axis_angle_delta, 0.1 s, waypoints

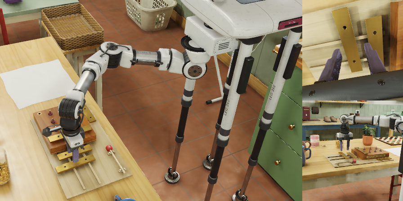R 836 132 68, 0 0 -100, 3 -100 0, 43. Camera 1137 1140 1182, -41 -66 -63, -88 47 7

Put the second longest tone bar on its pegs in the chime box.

position: 0.2 0.7 -0.5; rotation: -0.17 -0.76 0.63 0.6
